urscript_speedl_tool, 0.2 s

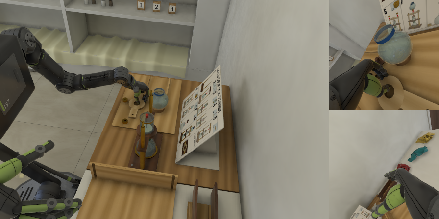R -154 393 246, 73 29 63, 54 33 -78, 96, tips 15 -12 123, 21 106 124, 4 106 125, -13 107 122, -28 104 102. L -62 895 1027, 0 100 0, -80 0 -60, 16, tips 15 -30 125, 24 -61 126, 6 -61 125, -10 -40 64, -21 -40 57. Base. Camera 1699, 5 68 73, 100 -7 0

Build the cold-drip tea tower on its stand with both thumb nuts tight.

speedl(in_tool([0.000, 0.000, 0.000, 0.00, 0.00, 0.00]), a=5) # right
rq_move(0) # right
set_thumb([0.000, 0.000, 0.000]) # right
set_index([0.000, 0.000, 0.000]) # right
set_middle([0.000, 0.000, 0.000]) # right
set_ring([0.000, 0.000, 0.000]) # right
set_little([0.000, 0.000, 0.000]) # right
speedl(in_tool([-0.001, 0.001, -0.071, 0.00, 0.00, 0.00]), a=5) # left
rq_move(253) # left
set_thumb([0.002, -0.010, -0.006]) # left
set_index([0.000, 0.007, -0.002]) # left
set_middle([0.003, 0.006, -0.002]) # left
set_ring([0.000, 0.000, -0.013]) # left
set_little([0.000, 0.000, -0.008]) # left
set_base([0.000, 0.000, 0.00])
